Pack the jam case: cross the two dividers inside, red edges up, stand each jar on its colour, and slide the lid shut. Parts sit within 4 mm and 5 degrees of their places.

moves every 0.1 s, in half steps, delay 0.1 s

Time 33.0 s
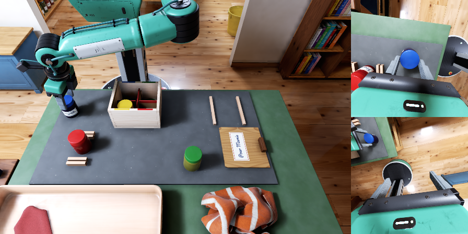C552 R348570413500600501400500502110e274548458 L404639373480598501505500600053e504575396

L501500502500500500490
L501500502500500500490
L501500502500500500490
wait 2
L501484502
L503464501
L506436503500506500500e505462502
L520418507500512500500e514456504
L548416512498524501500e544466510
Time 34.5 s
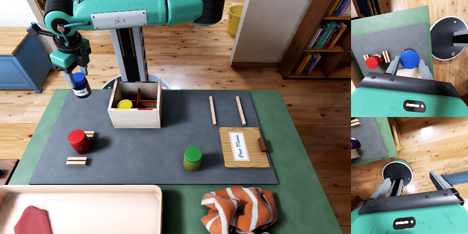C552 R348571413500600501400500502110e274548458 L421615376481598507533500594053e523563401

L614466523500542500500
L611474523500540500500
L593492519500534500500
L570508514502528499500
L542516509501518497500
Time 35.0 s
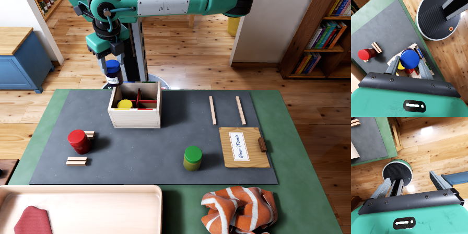C552 R348570413500600501400500502110e274549458 L452607382485598513568501573053e545563412

L516516505499508498500e507504505
L504510503
hold
hold
hold
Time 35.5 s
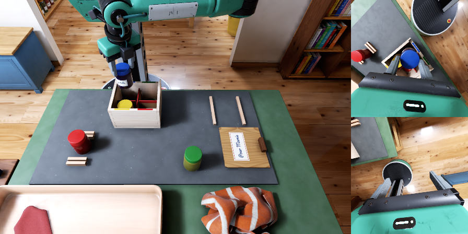C552 R348570413500600501400500502110e274548458 L457610383487598514574500567053e548565415

hold
L501504502
L501514502
L504530503
L503544501
L501556502
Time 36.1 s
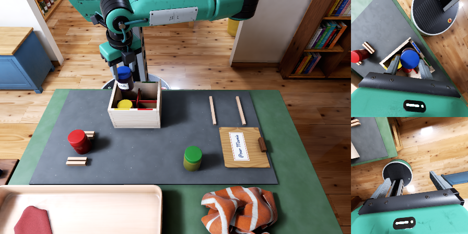C552 R348570413500600501400500502110e274548458 L457615383487598514574500567053e549567415

L501560502e499526498
L502562503e498524497
L501558502
L502546503
L501534502
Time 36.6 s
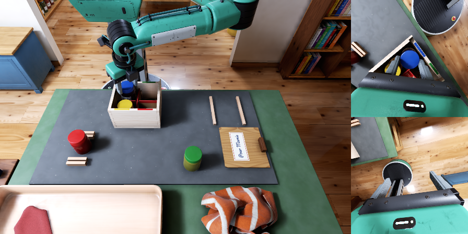C552 R348570413500600501400500502110e274548458 L457632383487598515574500567053e549574415

L501524502
L501518502
hold
hold
hold
L501498502
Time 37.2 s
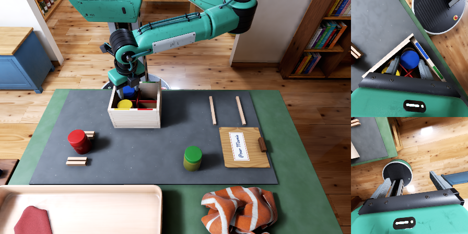C552 R348570413500600501400500502110e274548458 L457637383487598515574500567053e549577415

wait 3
L501498502500500500510
L501498502500500500509
hold
hold
L503492501
L505476497
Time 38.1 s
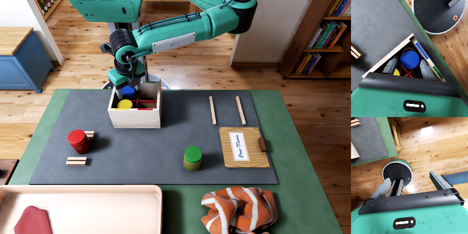C552 R348570413500600501400500502110e274548458 L457637383487598515574500567062e549577415

L509456492
L515432489
L505426476496500497500
L476446449491500491500e455466468
L446474427486502487518e421470448
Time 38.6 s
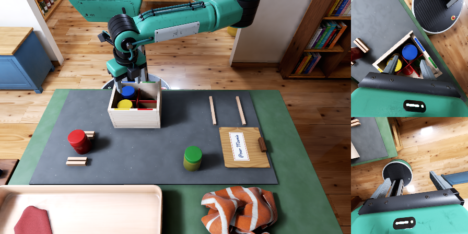C552 R348570413500600501400500502110e274548458 L459624380488598514574500567062e549572415

L429496418483500486500e402476443
L426508417482500485500
L426512417482500485500
L427516419482500485500
L427518419481500486500
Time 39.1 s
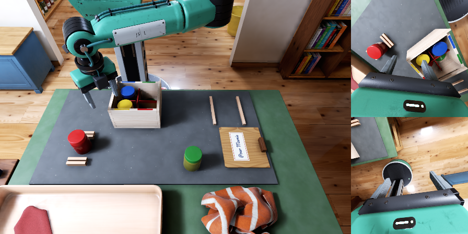C552 R348571413500600501400500502110e274549458 L444622360499600502574499567070e525566401

L429520423482500487500
L437524432484500488500
L449526446487500489500e412506490
L470528466489500492500
L486522483
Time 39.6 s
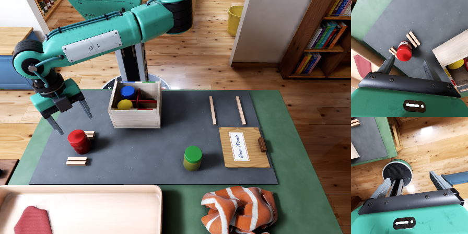C552 R348571413500600501400500502110e274548458 L425627340512599488574499567080e497567395

L498514497497500499500
hold
hold
hold
L503516501
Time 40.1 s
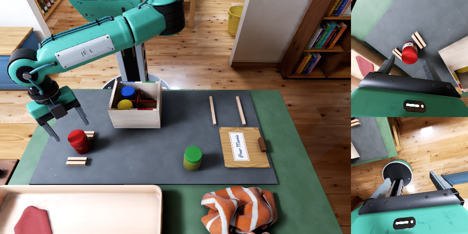C552 R348570413500600501400500502110e274548458 L422631336514598484574500567080e494569395

L504534500
L503536501
L501524502500500500460
L501512502498500501460
L502504503498500501460
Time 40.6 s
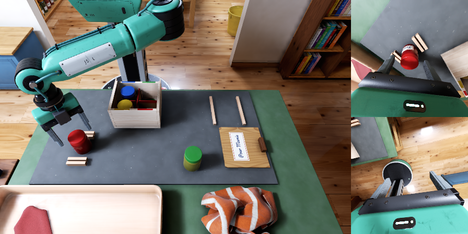C552 R348571413500600501400500502110e274548458 L422638336514598484574500567078e493572394

L504500503500500500460
L503500501500502500490
L503500501500500500490
L503500501500500500490
hold
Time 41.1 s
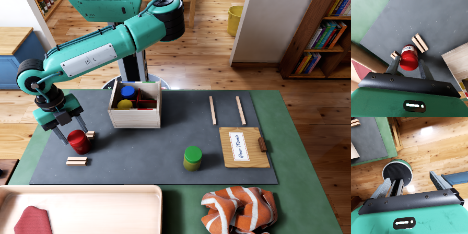C552 R348570413500600501400500502110e274548458 L422639336514598483574501567053e494573394

hold
hold
L501484502
L501464502
L501436502e496464500
L506416506
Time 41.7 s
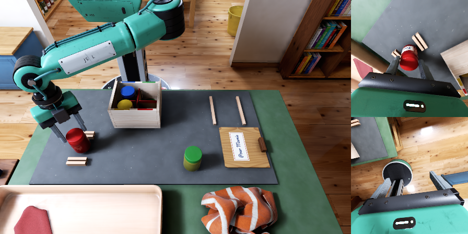C552 R348571413500600501400500502110e274548458 L422634336514598484574500567053e494572394

L518400513
L535396522
L556408535
L576430547e581458519
L590454555e596470524
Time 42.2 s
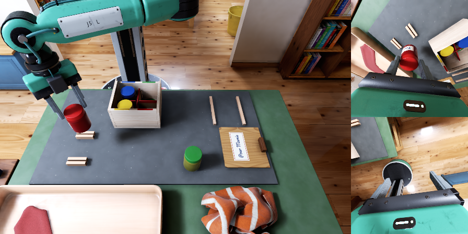C552 R348571413500600501400500502110e274548458 L431610342514598483574501567053e503559396

L599472559e604484531
L601488562e605498535
L601498562e603504541
L600502561e600504547
L598506560e596506552
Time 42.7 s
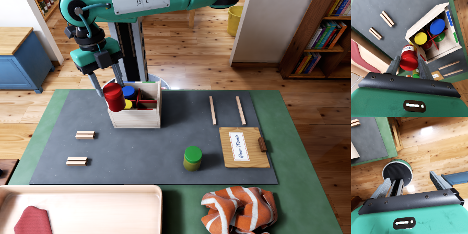C552 R348570413500600501400500502110e274548458 L457606357514598483574501567053e531554406

L585510553
L567514543
L542518527
L521516513
hold
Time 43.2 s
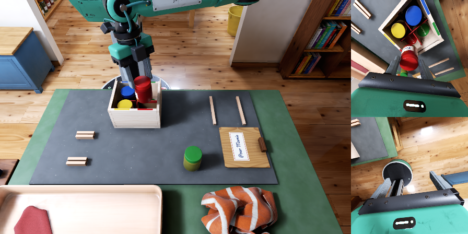C552 R348570413500600501400500502110e274548458 L474610368514598484574501567053e550557417

hold
hold
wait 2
L499506503499500498500
L499516503
L500530504
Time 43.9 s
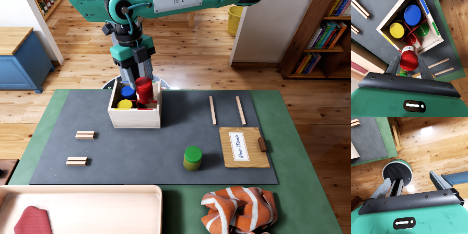C552 R348570413500600501400500502110e274548458 L475611368514598484574500567053e551558418

L502544503
L501554502
L501560502e497522495
L501562502
L502558503
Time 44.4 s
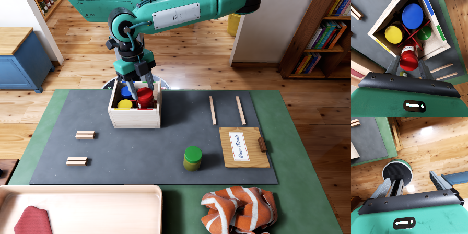C552 R348570413500600501400500502110e274548458 L475624368515598484574500567053e551563417

L502546503
L501534502
L499524503
L499516503
L501508502
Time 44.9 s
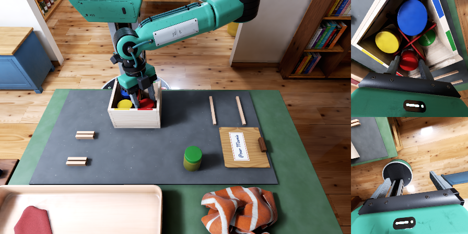C552 R348570413500600501400500502110e274548458 L475635368515598484574500567053e550569416

L501500502
hold
hold
L501498502
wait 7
L501498502500500500510
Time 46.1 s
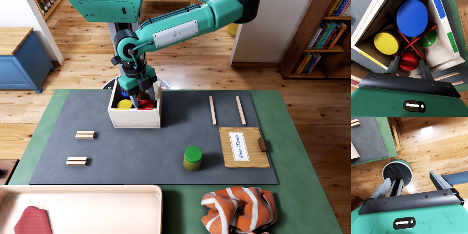C552 R348570413500600501400500502110e274548458 L475637368515598484574500567053e550570416

L501498502500500500509
hold
hold
L499494503
L497478506
L493458508
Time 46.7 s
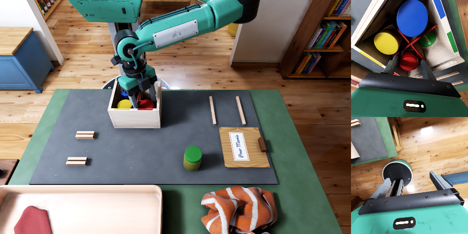C552 R348570413500600501400500502110e274548458 L475637368515598484574500567062e550569416

L488430511
L495418503
L525440467500504500500
L560476432500506500518e518490515
L578500415500506500500
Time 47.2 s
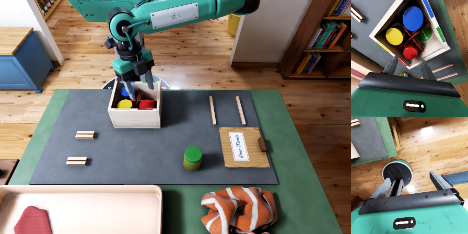C552 R348570413500600501400500502110e274548458 L475621366515597483575500566062e551563417

L583506410500506500500
L579510412500506500500
L577514413498506501500
L580518414498506501500
L578518415497506499500e485508485
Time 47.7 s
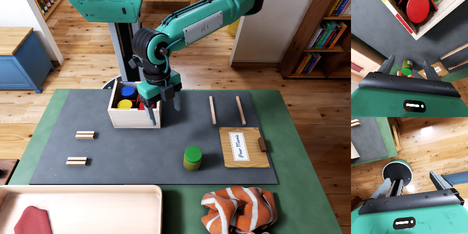C552 R348570413500600501400500502110e274549458 L493622345513598484578500562080e554565419

L572522421499506498500
L560524432499506498500
L539528455
L521524477
L508516493
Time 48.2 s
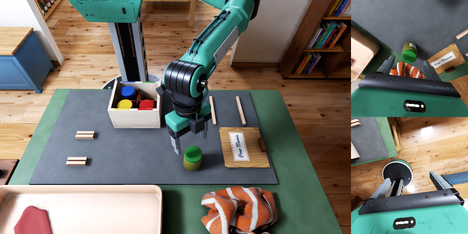C552 R348571413500600501400500502110e274548458 L512629324512598483582500558080e550569416

hold
hold
hold
L501500502
L498516501
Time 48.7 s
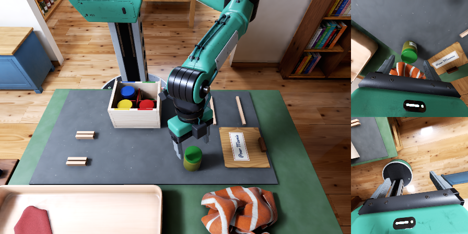C552 R348570413500600501400500502110e274548458 L513631323513598482582500558080e550570415

L498532501
L498534501
L501524502498502501460
L501512502498502501460
L502506503500500500460
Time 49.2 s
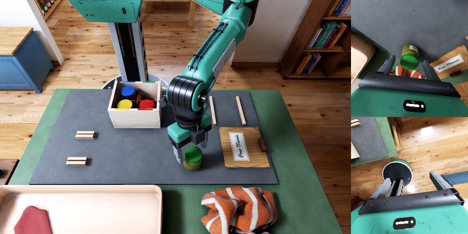C552 R348570413500600501400500502110e274548458 L513638322512598482582500557066e549573415

L499500503500500500460
L499500503500500500490
L499500503500500500490
L499500503501500502490
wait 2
L499500503500500500500
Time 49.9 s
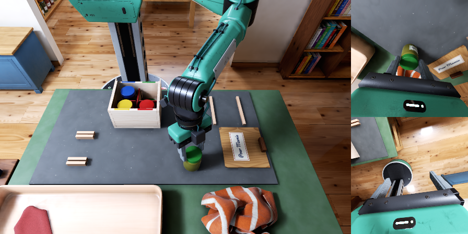C552 R348570413500600501400500502110e274548458 L513638322512598482582501557053e549574415

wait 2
L501482502
L501458502500498500500
L499426503500486500500e495464498
L495404512500472500500e490452494
L484392529499450498500
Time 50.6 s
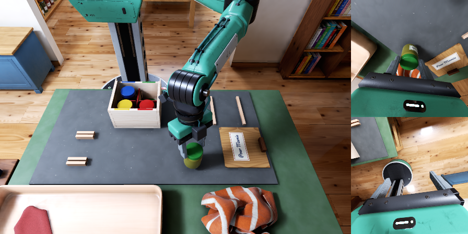C552 R348570413500600501400500502110e274548458 L513631322513598483580500561053e549570415

L471394551500430500500
L455414575500422500500
L444438593500420500500e501468506
L437464604500420500500e499476503
L433478609500418500500e498486501
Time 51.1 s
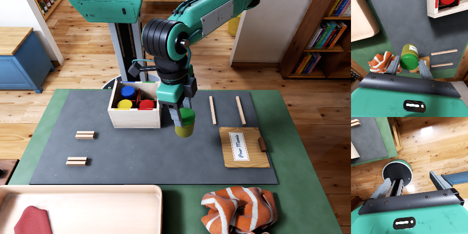C552 R348570413500600501400500502110e274549458 L504608338520598492531501595053e550559416

L432492611503418501500e497496499
L429498611501420502500e496498497
L429502611501420502500e496498497
L431506610503422501500
L440510598503430501500
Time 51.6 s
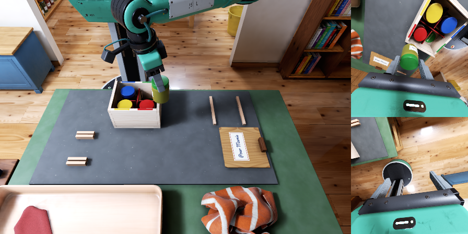C552 R348570413500600501400500502110e274548458 L486606366520598508459501591053e550556417

L452514577502444499500
L468516550500462500500
L482516526501480502500
L495508512
hold
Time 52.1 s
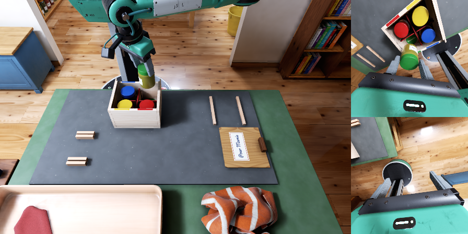C552 R348570413500600501400500502110e274549458 L475610383514598516424501565053e550558417

L499498503
hold
hold
hold
L501504502
L501516502
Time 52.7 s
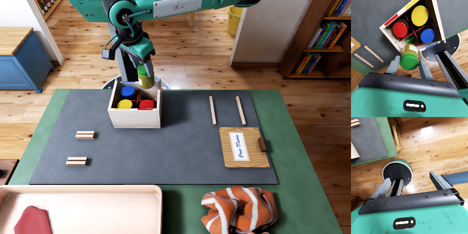C552 R348570413500600501400500502110e274549458 L475610383514598516424500564053e550558417

L501532502
L501544502e501516497
L501554502e497520495
L501560502e500526496
L502562503e497528495
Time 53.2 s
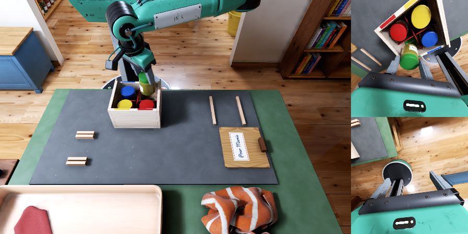C552 R348570413500600501400500502110e274548458 L475620383514598516424500564053e550562416

L501558502
L499546503
L501532502
L501522502
L501516502
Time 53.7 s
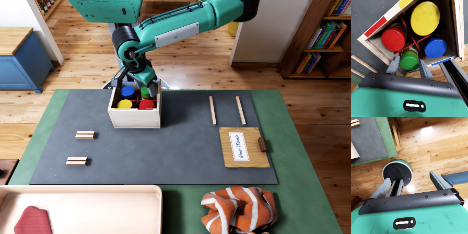C552 R348570413500600501400500502110e274549458 L475635383514598517424500565053e550569415

L499508503
hold
hold
L501498502500500500500
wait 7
L501498502500500500510
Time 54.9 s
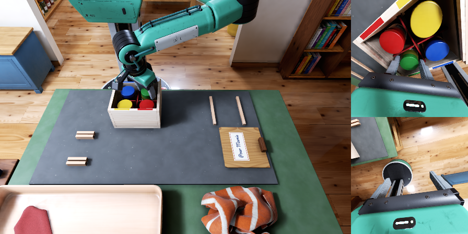C552 R348570413500600501400500502110e274549458 L475637383514598516424500565053e550570415

L501498502500500500509
hold
L497488499
L495470496
L490442490498498501500
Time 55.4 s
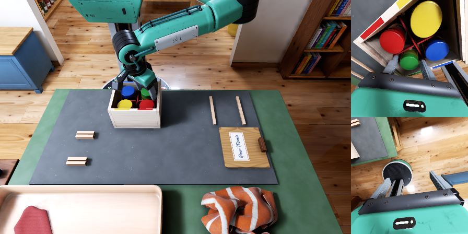C552 R348570413500600501400500502110e274549458 L475637383514598516424500565062e549569415

L487418484498492501500
L513426474497476502500
L558452461493454504512e539480533
L595480454490438506500e561496551
L607498454490434506500e563508556
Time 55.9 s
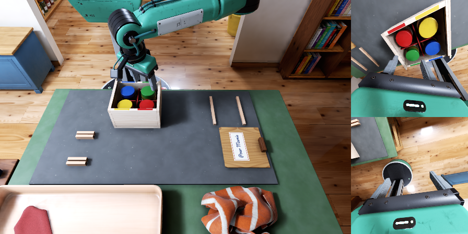C552 R348571413500600501400500502110e274549458 L478620377510598515413501550072e552563418

L608510456489434504500e554512552
L607514454487434501500e549514551
L608514456486434499500e542514547
L609516457487434498500e535512542
L609518457487434498500e525506532
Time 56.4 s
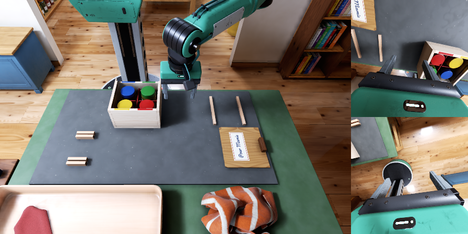C552 R348570413500600501400500502110e274548458 L506622364499600507401500490074e566566432

L609520457488434495500
L609518457487432493500
L610520459488432491500
L610522459490434490500
L609524462492434491500e496506493
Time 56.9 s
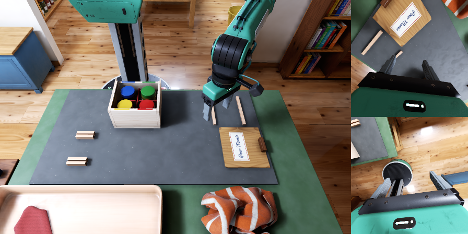C552 R348570413500600501400500502110e274549458 L533627353502600497422499438074e572568440

L609526462491434489500e490504483
L609528462493434488500e484510475
L601534464495438487500e476514465
L588538469498444488500e469516458
L563538478497456490500
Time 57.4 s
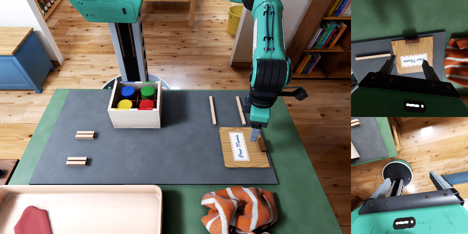C552 R348571413500600501400500502110e274549458 L565636341515599496478499403074e570571436

L535534489499472494500
L512522498500488496500
L502508499499496498500
hold
L497498502
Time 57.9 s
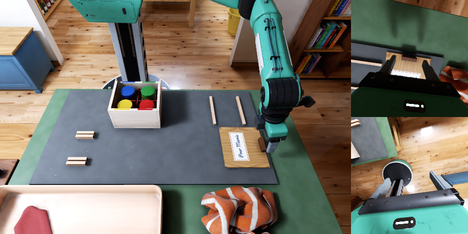C552 R348570413500600501400500502110e274549458 L575643338520598500501499400074e566574431

hold
hold
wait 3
L497496502
hold
hold
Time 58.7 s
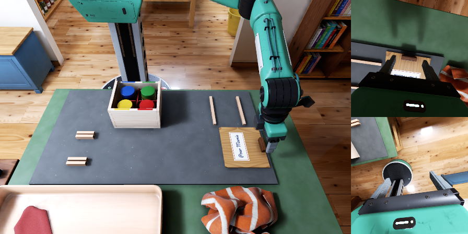C552 R348570413500600501400500502110e274549458 L575643338520598499501499400074e566574431

L499502503
L501520502
L501538502
L500540500
L500528500500500500460
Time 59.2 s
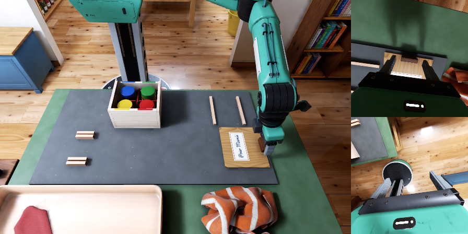C552 R348570413500600501400500502110e274549458 L575648338520598499501499400074e565576430

L499514503500500500460
L499504503500500500460
L499500503500500500490
L499500503498500501490
L499500503500500500490
hold
